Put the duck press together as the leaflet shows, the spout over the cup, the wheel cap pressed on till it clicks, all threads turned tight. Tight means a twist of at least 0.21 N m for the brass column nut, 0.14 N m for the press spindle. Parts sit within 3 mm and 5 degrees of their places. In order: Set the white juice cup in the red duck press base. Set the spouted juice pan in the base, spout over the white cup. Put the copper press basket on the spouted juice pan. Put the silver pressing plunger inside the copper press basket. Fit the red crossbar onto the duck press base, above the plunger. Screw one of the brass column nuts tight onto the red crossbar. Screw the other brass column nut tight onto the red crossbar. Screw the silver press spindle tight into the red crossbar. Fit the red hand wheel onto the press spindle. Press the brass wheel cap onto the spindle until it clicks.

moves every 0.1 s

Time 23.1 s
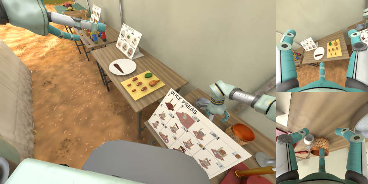C549 R618654326526594478574495567080t500452646i542524646m459524647e621570277 L460519335562530573574511433142t500582647i571459647m429459647e373549296 E510549

hold
hold
hold
hold
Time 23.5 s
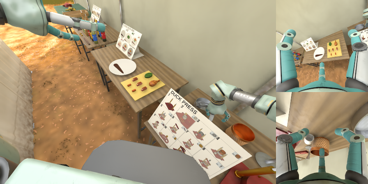C549 R618654326526594478574495567080t500452646i542524646m459524647e622570277 L460519335562529573574511433142t500582647i571459647m429459647e372549296 E510549

hold
E497500
L500499499 E480501
E452502
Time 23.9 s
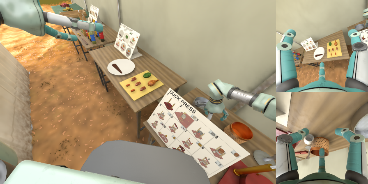C549 R615654330527594479572495570080t500452646i542524646m459524647e620570281 L456519334559530575576511436142t500582647i571459647m429459647e370549292 E508549

E417504
E385506
E360507
E346508
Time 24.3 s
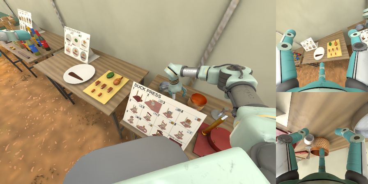C551 R558653371534594493534495594080t500452646i542524646m459524647e584569330 L414518305520529593596511476142t500582647i571459647m429459647e355548229 E482550

E344508
E355507
E377506
E408504
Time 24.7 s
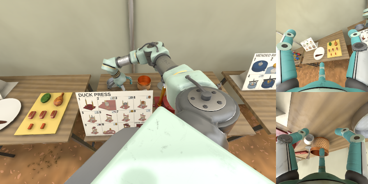C552 R469653381532594513476495597080t500452646i542524646m459524647e513568361 L385518246465530589594511533142t500582647i571459647m429459647e378548150 E448552

hold
hold
hold
hold
